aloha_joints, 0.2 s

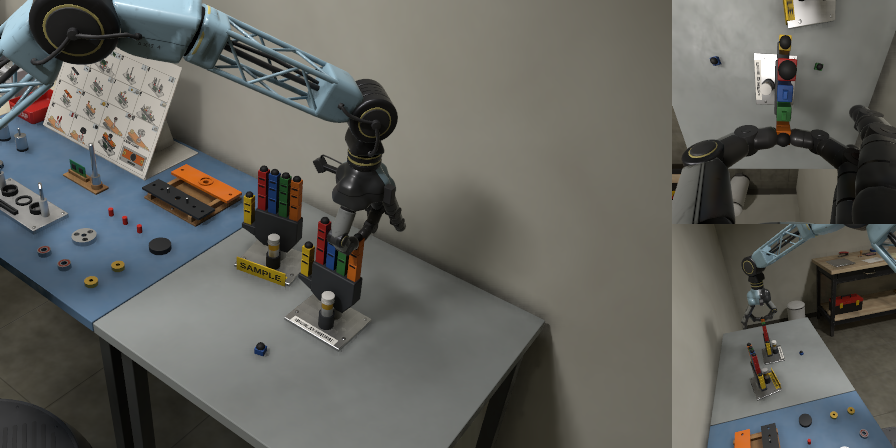R joints 23 42 16 76 -11 61 -40, 838 -176 212, 4 2 -100, 82 57 4, 12, tips 0 -19 157, 30 94 176, 0 15 159, -30 102 174. Torso joints 454. Base. Camera 399 -1164 1022, 30 76 -58, 94 -32 7
[0.402, 0.731, 0.282, 1.334, -0.186, 1.072, -0.707, 0.08, 0.000, -0.019, 0.157, 0.030, 0.094, 0.176, 0.000, 0.015, 0.159, -0.030, 0.102, 0.174, 0.454, 0.000, 0.000, 0.000]

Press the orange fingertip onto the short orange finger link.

[0.401, 0.730, 0.282, 1.333, -0.187, 1.073, -0.707, 0.00, 0.000, -0.020, 0.157, 0.030, 0.094, 0.176, 0.000, 0.014, 0.159, -0.030, 0.103, 0.174, 0.454, 0.000, 0.000, 0.000]
